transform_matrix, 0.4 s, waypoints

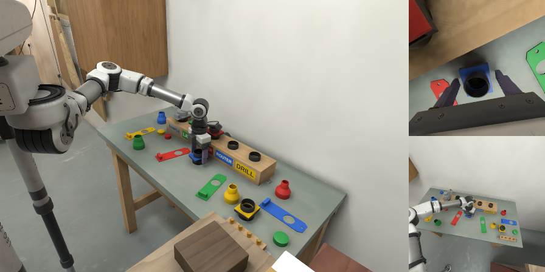R 724 187 30, 0 0 -100, 20 -98 0, 80. Base. Camera 416 -662 640, 32 81 -49, 94 -35 3
matrix: 0.981 0.196 0.002 0.724 0.196 -0.981 0.000 0.187 0.002 0.000 -1.000 0.030; gripper: 0.080
base: 0.000 0.000 0.000

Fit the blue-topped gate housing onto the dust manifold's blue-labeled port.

matrix: 0.980 0.197 0.004 0.723 0.197 -0.980 0.000 0.186 0.004 0.000 -1.000 0.022; gripper: 0.046
